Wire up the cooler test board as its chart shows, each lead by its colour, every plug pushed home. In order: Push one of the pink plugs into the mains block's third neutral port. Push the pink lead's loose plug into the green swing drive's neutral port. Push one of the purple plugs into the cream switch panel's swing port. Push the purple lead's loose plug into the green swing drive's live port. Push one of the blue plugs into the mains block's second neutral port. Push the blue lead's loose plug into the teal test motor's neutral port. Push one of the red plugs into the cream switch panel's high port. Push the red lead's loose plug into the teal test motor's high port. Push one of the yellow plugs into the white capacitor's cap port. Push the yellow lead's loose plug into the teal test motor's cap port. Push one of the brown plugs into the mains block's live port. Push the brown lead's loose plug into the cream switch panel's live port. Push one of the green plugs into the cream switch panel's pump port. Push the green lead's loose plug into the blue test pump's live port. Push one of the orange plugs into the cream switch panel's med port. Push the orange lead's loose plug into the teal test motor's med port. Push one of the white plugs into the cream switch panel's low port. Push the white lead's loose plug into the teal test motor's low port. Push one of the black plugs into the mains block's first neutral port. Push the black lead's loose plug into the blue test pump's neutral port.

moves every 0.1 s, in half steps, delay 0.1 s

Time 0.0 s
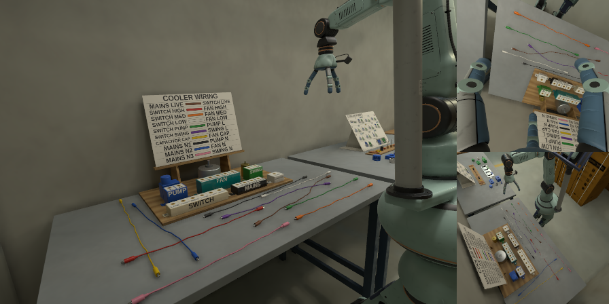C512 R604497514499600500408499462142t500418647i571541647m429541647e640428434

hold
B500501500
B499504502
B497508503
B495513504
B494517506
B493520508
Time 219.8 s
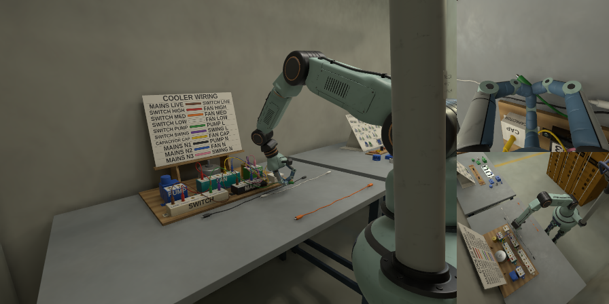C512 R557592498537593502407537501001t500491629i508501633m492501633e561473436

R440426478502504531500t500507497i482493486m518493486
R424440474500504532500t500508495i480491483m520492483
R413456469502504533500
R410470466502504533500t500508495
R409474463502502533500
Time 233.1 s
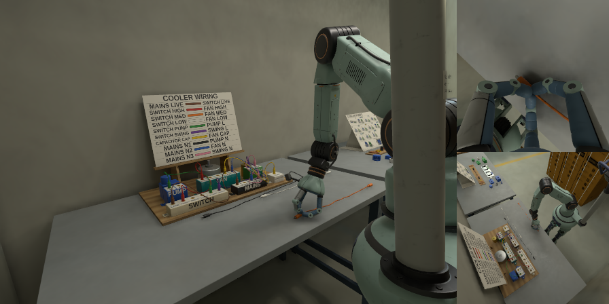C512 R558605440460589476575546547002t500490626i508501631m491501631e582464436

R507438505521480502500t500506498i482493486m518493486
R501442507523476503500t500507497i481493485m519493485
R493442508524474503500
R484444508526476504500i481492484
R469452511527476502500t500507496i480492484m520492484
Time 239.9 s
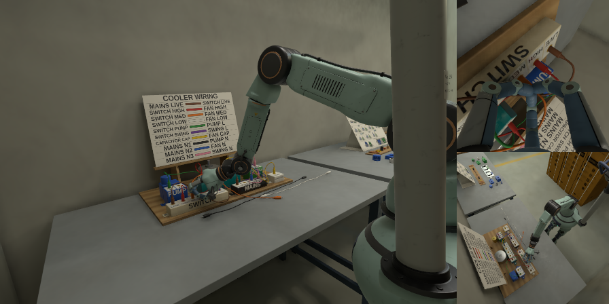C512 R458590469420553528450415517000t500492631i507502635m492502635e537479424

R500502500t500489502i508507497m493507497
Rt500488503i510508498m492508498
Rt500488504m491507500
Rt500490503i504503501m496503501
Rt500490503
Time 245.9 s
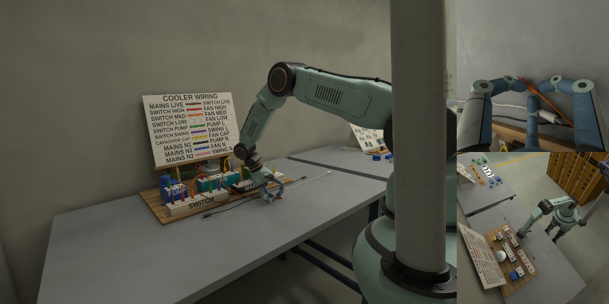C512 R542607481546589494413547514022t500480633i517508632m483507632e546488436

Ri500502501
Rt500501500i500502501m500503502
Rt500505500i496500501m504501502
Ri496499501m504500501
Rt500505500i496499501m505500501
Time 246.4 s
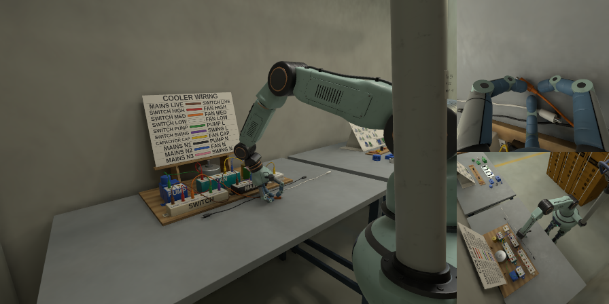C512 R542607481546589494412546514018t500483632i514508633m484507633e546488435

Rt500504500i496498500m505499500
R501510498i495498500m505499500
Rt500503501i495497500m505499500
Rt500503501i495497500m505499500
Ri495497500m505499500
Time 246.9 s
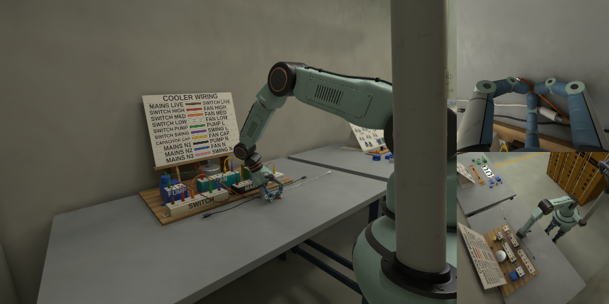C512 R542607481546588494413547514008t500485631i509505633m489504633e546488435

Rt500503501i500500499m501501499
Rt500504501m501501499
Rt500504498i492496494m509497494
Rt500508495i485492489m515493489
R500508500t500512492i480489483m520490484
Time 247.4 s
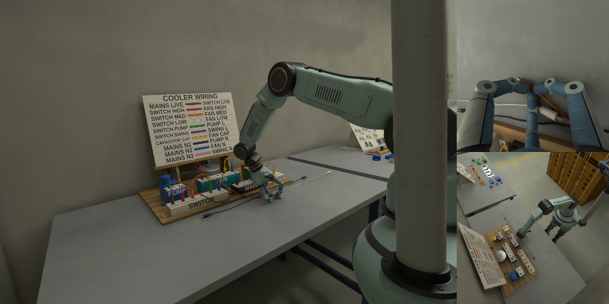C512 R542607481546588494413547514007t500486631i508504633m490504633e546488436

R498492499t500510494
R496470498498502504500t500507497i481492484
R492450499497502512500
R489438500498504521500t500507496m519493484
R487432501499506530500t500508496i480491483m520493484
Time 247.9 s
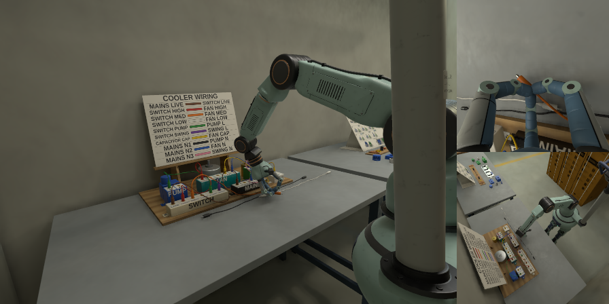C512 R540598481538592492409539515001t500491629i507501633m491501633e549479433

R484432502501506535500
R480434503502506538500
R475440503502508538500t500509495i479491482m520492483
R468444504504508538500
R463448507507508537500m521492482
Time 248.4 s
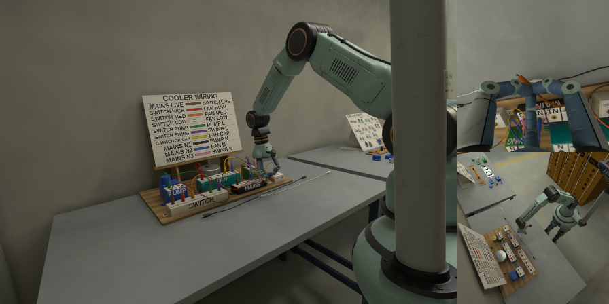C512 R533582482508599493403509522001t500492630i507501634m491501634e558464428

R458452507507506535500t500509494
R454454507508506538500
R449460508510508539500
R445466508511510537500
R444470512512510535500
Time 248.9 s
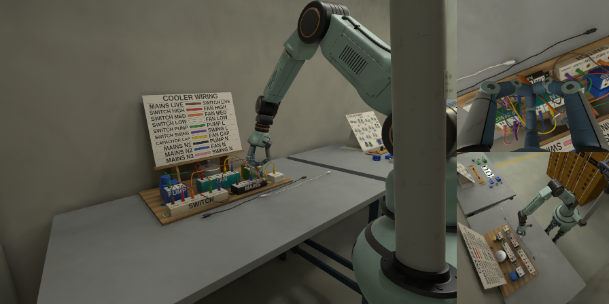C512 R520569484473596503408473528000t500492630i507502634m491501634e565454421

R442472515514510536500
R439478518514510536500i478490481
R437484522514512534500
R438490525515512532500
R441494528516512530500
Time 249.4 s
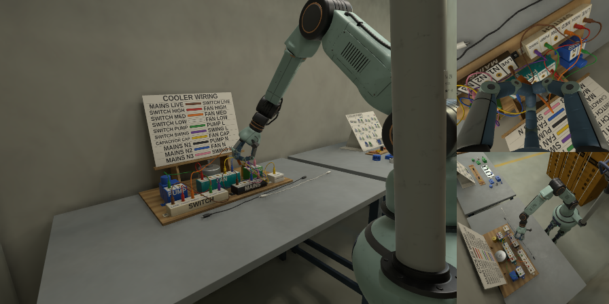C512 R503562490447582520424443532000t500492630i507501634m491501634e565452419

R447498530515512528500
R449502531514512525500
R445506534515512526500
R445508536515514526500
R439514540515516526500
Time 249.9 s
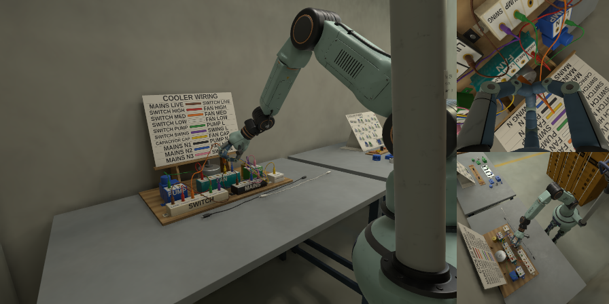C512 R487562500432562538445422530000t500492630i507501634m491501634e559460424

R433522542516516524500
R438540542510512517500
R448554533
R469556518503502503500
R487546506
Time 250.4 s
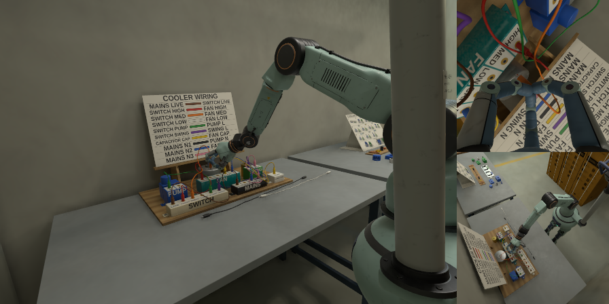C512 R473573510429551548458414529000t500492630i507501634m491501634e549476431

R496526498
hold
R500502500
R500502500
hold
hold
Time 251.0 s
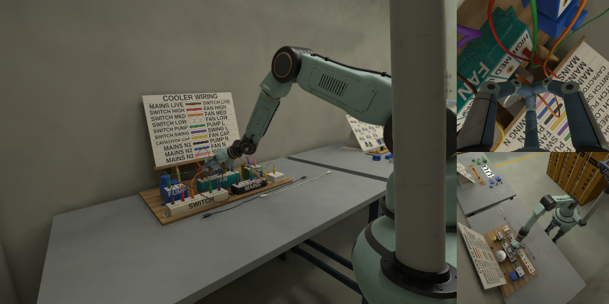C512 R473576510429551549458414528000t500492630i507501634m491501634e548478432

R501504498
R501508498501500503500
R501512498
R501514498
R498512499
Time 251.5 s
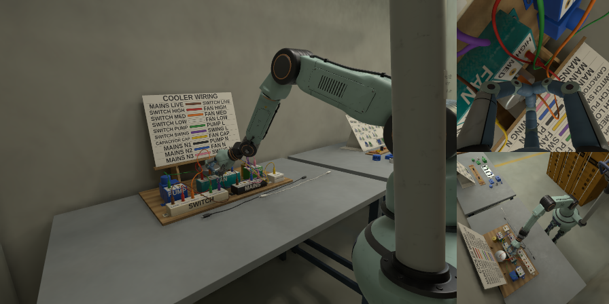C512 R473579509428550549459413528000t500492630i507501634m491501634e548480433

R498510499
R500512500
R500514500
R500516500497500497500
R500520500496500494500t500509494
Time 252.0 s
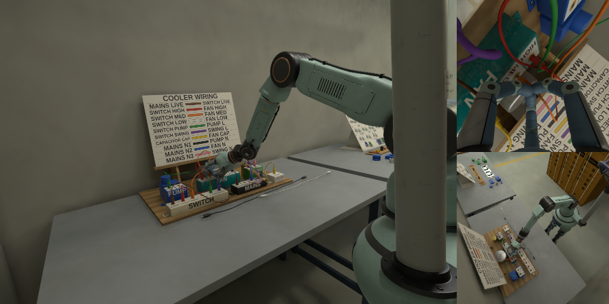C512 R473581509428550549459413528000t500492630i507502634m491502634e547482433

R499522502496500494500m522491481
R500524500
R500526500497500497500t500509494
R500520500
Ri478488480
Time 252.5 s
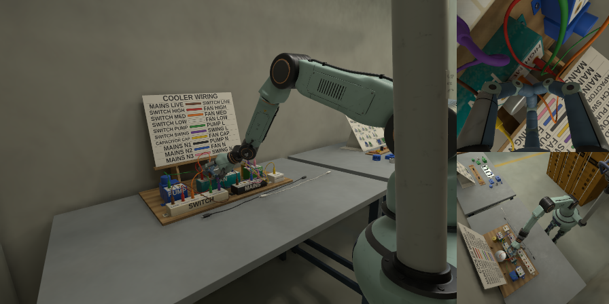C512 R473583509429552548457415529000t500494630i507504635m491503635e547483434

hold
R500514500t500508493
R500510500
R497506501
R497502501
R500502500
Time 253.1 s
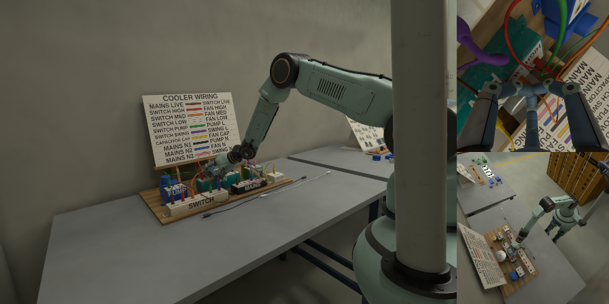C512 R473583509430553548456415530000t500493630i507503635m491503635e547482434

R500502500
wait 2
Rt500507494i480490482m520491483
Rt500500498i491496490m510497490
R500502500t500491501i505504496m497504496
Rt500489502i509507498m492507498
